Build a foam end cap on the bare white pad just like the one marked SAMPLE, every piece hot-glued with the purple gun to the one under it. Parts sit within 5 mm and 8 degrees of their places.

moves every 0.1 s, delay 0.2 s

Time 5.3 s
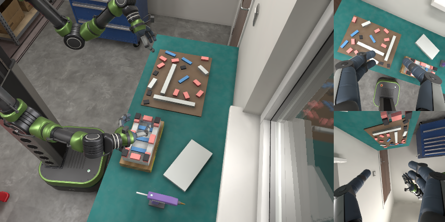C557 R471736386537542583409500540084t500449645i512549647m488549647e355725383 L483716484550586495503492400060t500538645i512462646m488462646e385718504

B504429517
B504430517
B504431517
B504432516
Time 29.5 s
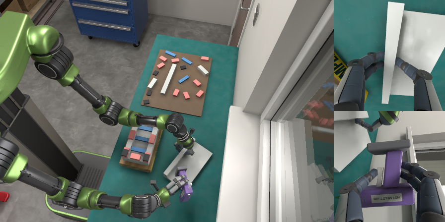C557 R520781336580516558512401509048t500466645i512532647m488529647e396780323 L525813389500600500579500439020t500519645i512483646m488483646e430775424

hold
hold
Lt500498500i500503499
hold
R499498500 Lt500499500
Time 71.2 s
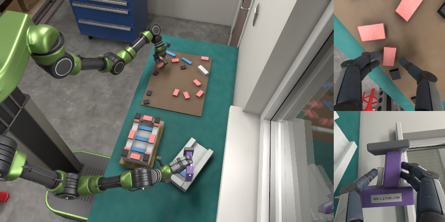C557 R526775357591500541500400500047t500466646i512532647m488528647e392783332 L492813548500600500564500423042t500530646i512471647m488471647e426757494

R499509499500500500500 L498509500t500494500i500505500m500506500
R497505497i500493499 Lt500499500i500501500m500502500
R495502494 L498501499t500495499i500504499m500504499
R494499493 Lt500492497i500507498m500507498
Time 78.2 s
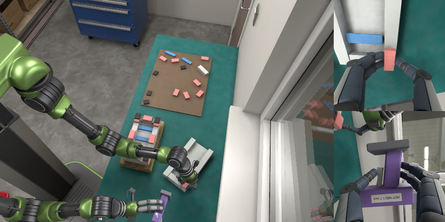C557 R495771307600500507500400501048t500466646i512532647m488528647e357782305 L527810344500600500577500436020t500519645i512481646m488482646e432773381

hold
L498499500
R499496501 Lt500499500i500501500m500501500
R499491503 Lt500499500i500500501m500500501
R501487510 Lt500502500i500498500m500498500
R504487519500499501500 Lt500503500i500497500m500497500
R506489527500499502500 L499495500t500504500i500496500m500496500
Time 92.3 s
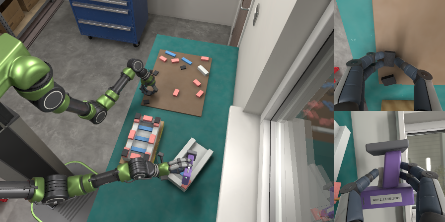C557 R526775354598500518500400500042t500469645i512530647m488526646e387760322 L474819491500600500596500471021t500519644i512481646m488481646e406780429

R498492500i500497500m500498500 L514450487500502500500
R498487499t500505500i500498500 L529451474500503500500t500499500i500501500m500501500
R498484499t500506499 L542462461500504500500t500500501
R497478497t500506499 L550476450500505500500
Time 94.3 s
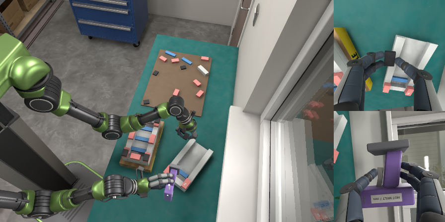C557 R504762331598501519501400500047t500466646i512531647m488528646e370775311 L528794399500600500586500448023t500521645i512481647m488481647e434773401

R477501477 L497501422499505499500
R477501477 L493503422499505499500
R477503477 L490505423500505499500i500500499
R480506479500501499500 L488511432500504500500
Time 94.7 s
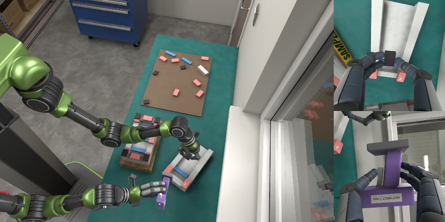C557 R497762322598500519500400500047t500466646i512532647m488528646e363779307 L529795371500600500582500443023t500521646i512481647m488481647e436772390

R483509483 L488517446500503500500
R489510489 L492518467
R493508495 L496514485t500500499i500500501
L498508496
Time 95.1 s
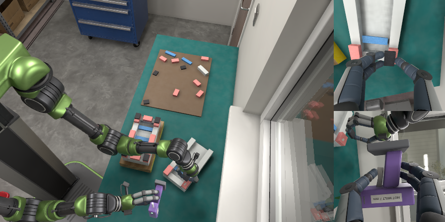C557 R490764315598500518500400500047t500466646i512532647m488528646e356782305 L526799346500600501579501439023t500521646i512481646m488481647e434772381

R498502500 L498503500
Lm500500499
Lt500499500
hold
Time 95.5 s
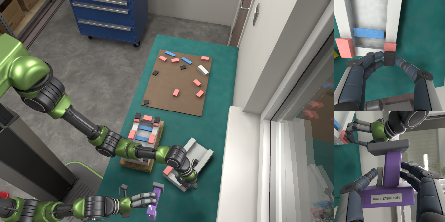C557 R488767314598500518500400500047t500466646i512532647m488528646e354783304 L525803342500600500579500439024t500521645i512480647m488481647e433772380

Lt500498500i500502499m500501500
L498502500499501500500m500502500
L497505500
L497507500
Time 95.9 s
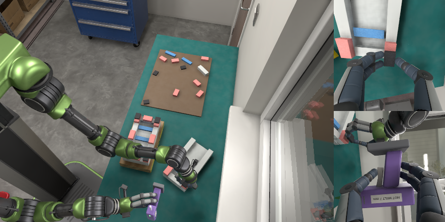C557 R488767314598500518500400500047t500466646i512532647m488528646e354783304 L525803342500600500579500439024t500521645i512480647m488481646e433772380

L498507500m500501500
Lt500499500i500501500
Li500500501
L499499499500500499500
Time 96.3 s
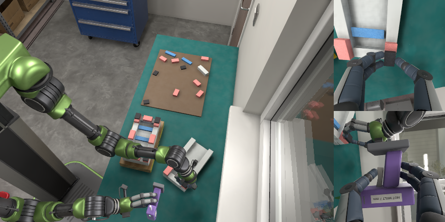C557 R488767314598500518500400500047t500466646i512532647m488528646e354783304 L525805342500600499578500438023t500521645i512481647m488481647e432773380

Li500500499
Li500501499
L499499500
R500498499500501500500 Lt500499500i500500501m500501500
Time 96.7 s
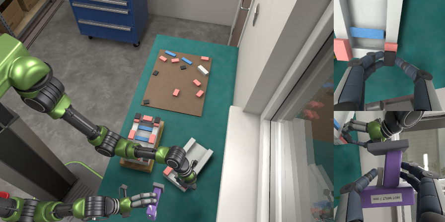C557 R488767314598500518500400500047t500466646i512532647m488528646e354783304 L525806342500600499578499438023t500521645i512480647m488481647e432773380

R501498499 Lt500501500i500499501m500499500
R503498499500502500500 Lt500503500i500498501m500498500
R505500499500502500500 L498498500t500504500i500496500m500496500
R505501498500502500500 L498492500t500505500i500495500m500495500
R504504498500502500500 L498484502t500511500i500488499m500488500
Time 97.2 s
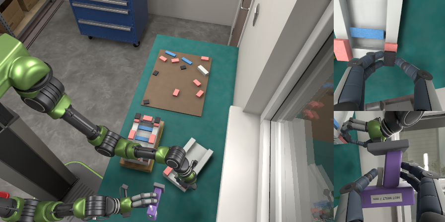C557 R489767313599500517500400500047t500466646i512532647m488528646e355783305 L525806342500600499578499438025t500522645i512480648m488480647e432773380

R502506499 L498474513500498500500
R501507500 L497469528500495500500
R499506500 L496475549500491500500
R499506500 L495484566501488500500i500499500
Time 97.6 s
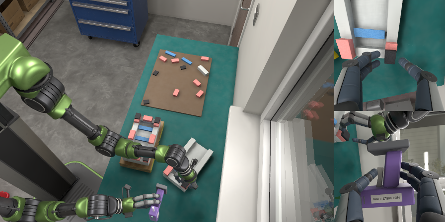C557 R491768313599500515500400500047t500466646i512532647m488528646e356783305 L525801343500600499579499438045t500532646i512470647m488470647e432773380

R498505500 L495492576501486500500
L495495578501486501500
L495497578500485501500
R499499499 L494497578500485500500
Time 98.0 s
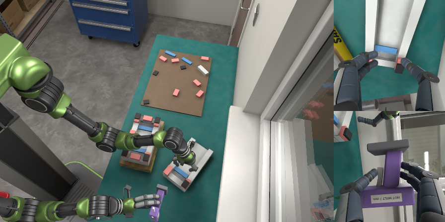C557 R492771313599500515500400500047t500466646i512532647m488528646e355783305 L524795364501600500586499449050t500534645i512467647m488467647e431775388

L494498578501485500500
L494498578501485500500
L494499578501484500500
L494500579501484500500
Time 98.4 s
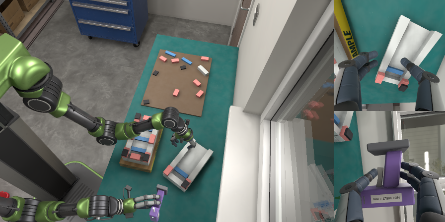C557 R492771313599500515500400500047t500466646i512532647m488528646e355783305 L522794388500600499593499463050t500534645i512467647m488467647e428777398

L494500578501484500500
L495500578501485500500
L495501578501485500500
L495502579501485500500
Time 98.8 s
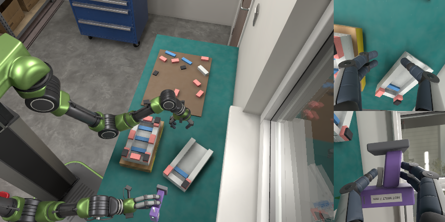C557 R492771313599500515500400500047t500466646i512532647m488528646e355783305 L521794420500600499599500484050t500534645i512467647m488467647e427777407

L494502578501485500500
L494503578500486500500
L494505578501487499500
L494509577501487499500
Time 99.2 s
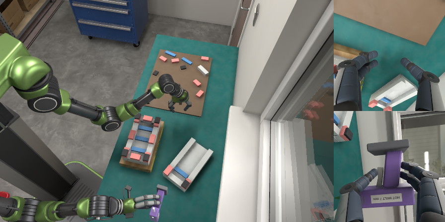C557 R492771313599500515500400500047t500466646i512532647m488528646e355783305 L519795444500600500600500500050t500534645i512467647m488467647e429774417

L495515570501488500500
L496520560501490500500
L497523539
L497521520501497499500
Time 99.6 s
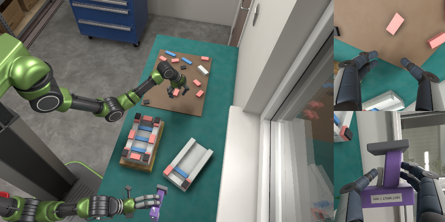C557 R492771313599500515500400500047t500466646i512532647m488528646e355783305 L518799475500600500598500519050t500534645i512467647m488467647e431769428

L498514505
L499506500
hold
hold
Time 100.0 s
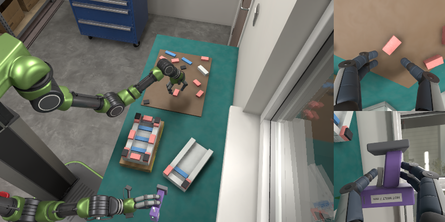C557 R492771313599500514500400500047t500466646i512532647m488528646e355783305 L517807485500600500597500524050t500534645i512467647m488467647e431767432

hold
B499503500
B496510500
B492521500
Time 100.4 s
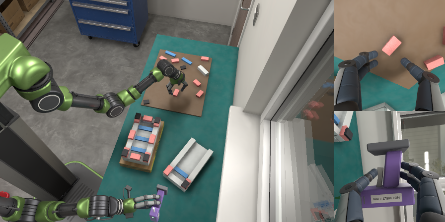C557 R492771313599500514500400500047t500466646i512532647m488528646e355783305 L517807485500600500597500524050t500534645i512467647m488467647e431768432

B488533501
B485543501
B482549501
B480554502
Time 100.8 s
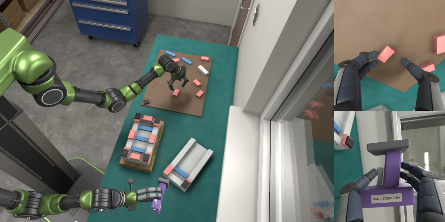C557 R494771323599500515500400500047t500466646i512532647m488528646e357783313 L519806496500600501597499524050t500534645i512467647m488467647e433768440

B479556502
B480555501
B481551501
B483546501
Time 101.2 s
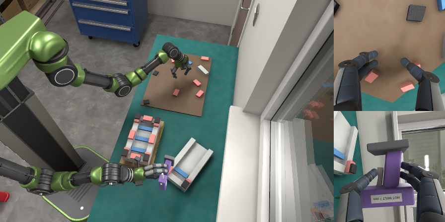C557 R500771349599500515500400500047t500466646i512532647m488528646e363783337 L525807521500600500597500525050t500534645i512467647m488467647e438768464

B485539501
B489530501
B493518501
hold
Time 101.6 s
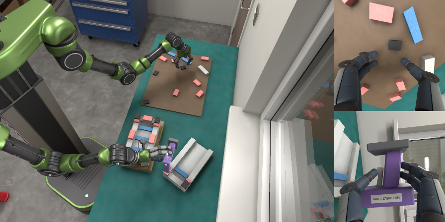C557 R505771369599500515500400500047t500466646i512532647m488528646e367783357 L529807541500600500597500525050t500534645i512467647m488467647e442768485

hold
hold
hold
hold
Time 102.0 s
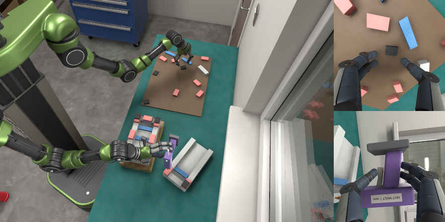C557 R505771371599500515500400500047t500466646i512532647m488528646e368783362 L529807544500600501597500525050t500534645i512467647m488467647e443768490

hold
hold
hold
hold
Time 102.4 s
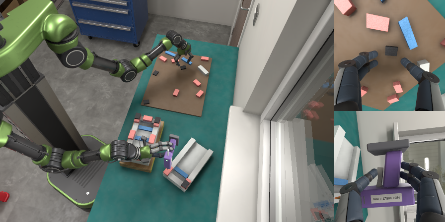C557 R505771372599500516500400500047t500466646i512532647m488528646e369783362 L529807545500600500597500525050t500534645i512467647m488467647e443768490

hold
hold
hold
L501511502
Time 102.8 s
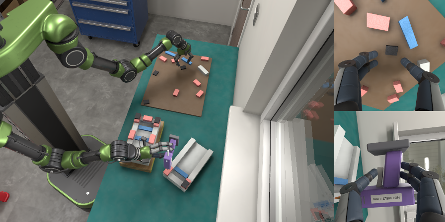C557 R505771371599500515500400500047t500466646i512532647m488528646e369783362 L529807544500600500597500525050t500534645i512467647m488467647e443768490

L503522504500501500500
L502528503
L500524502
L499518501
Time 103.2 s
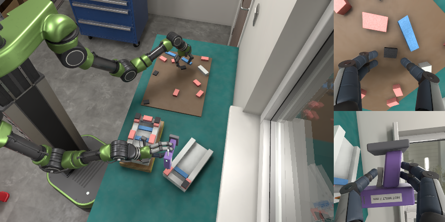C557 R505771371599500515500400500047t500466646i512532647m488528646e369783362 L530812545500600500597500525050t500534645i512467647m488467647e443767490

L498512500
hold
hold
hold
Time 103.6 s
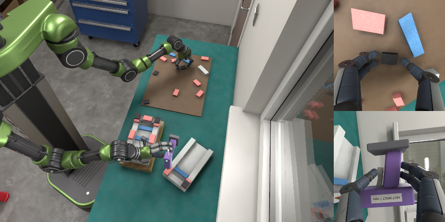C557 R505771371599500515500400500047t500466646i512532647m488528646e369783362 L530818546500600500597500524050t500534645i512467647m488467647e443767490

R500504502t500507498i500496499m500497500 L499501500t500496500i500504500m500504500
R502509504t500511498i500493499m500495500 L499502499499500500500t500495500i500505500m500505500
R502511504t500513497i500491498m500493499 Lt500495500
R501509503m500492498 Lt500495500i500505500m500505500
R498505499 Lt500495500i500505500m500505500
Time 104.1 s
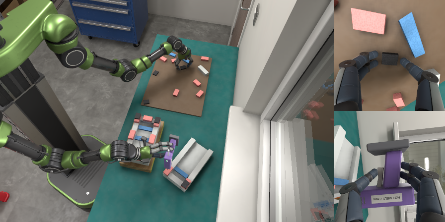C557 R506773372599500515500400500046t500467645i512531647m488528647e369783362 L530818545500600500597500524046t500531645i512468647m488468647e443767490

R496502497 Li500505500m500505500
R494500495m500494499 Lt500499500i500502500m500501500
R494498495 Lt500496499i500504499m500503499
R496498496 Lt500491498i500507499m500506499
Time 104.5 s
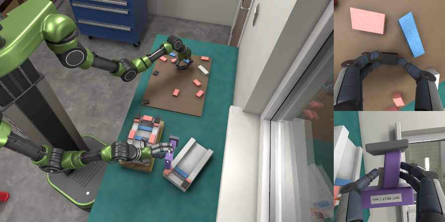C557 R506775372599500515500400500042t500469645i512530646m488526646e368783362 L530818545500600500597500524037t500527646i512472647m488474647e444767490

Lt500489497i500509498m500508498
hold
hold
Lt500495499i500505499m500506499
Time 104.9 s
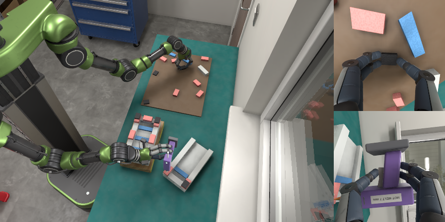C557 R505775371599500515500400500042t500469645i512530646m488526646e367783362 L530819545500600500597500524032t500524645i512474646m488476646e443767490

L499500500t500497500i500504500m500504500
Rt500507498i500495499m500496499 L499494500t500499500i500503500
Rt500506499i500496499m500497499 L498485497500501499500i500502500m500503500
R498497500i500497500m500498500 L497471485500505499500t500499500
R498494499t500506500i500497500m500498500 L494462468500510499500t500499500m500501500
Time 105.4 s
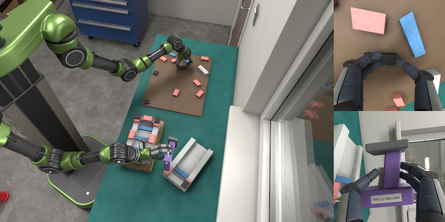C557 R505775371599500515500400500042t500469645i512530646m488526646e367783362 L530818545500600499597501524029t500522645i512476646m488477646e443767491

R498491499t500505500i500497500m500498500 L491465449500516500500t500500501i500501500
R498488499 L489475435500521500500
R498485500t500506499i500497499 L488485428500525500500i500499500
R498482500m500498500 L488491426500526500500m500500499
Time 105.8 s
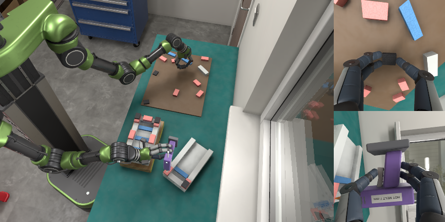C557 R505774371599500515500400500046t500467646i512531647m488528647e367783362 L529808536501600500599499514029t500523645i512476646m488478647e441770486

R494480499t500506499 L487493426500527501500t500500499
R489480497 L487494425499527501500
R483483495 L487495425499528501500m500500501
R480487494 L488496425499528500500
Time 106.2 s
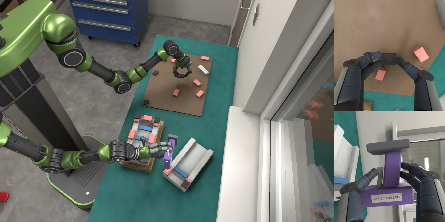C557 R504769371599500515500400500047t500466646i512532647m488528647e368783362 L525804511501600501599499484030t500524646i512475646m488477646e435777476

R477491494 L488496426499529500500t500499500i500501500m500501500
R476493493 L488496426499530500500t500498500
R475495493 L488497426499530501500t500499500
R475496493 L488497426500530500500
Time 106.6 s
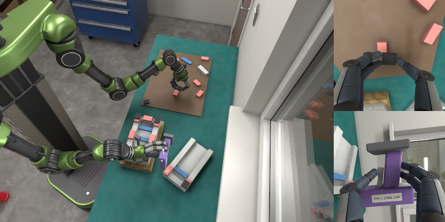C557 R498764369599500515500400500047t500466646i512532646m488528647e365784361 L521803485501600501588500452031t500524645i512475646m488477647e430781467

R476497493 L488498426500531500500
R476498493 L488498426499531500500
R475498493i500497500 L488498427499531501500m500500501
R475498493 L488497427499531501500
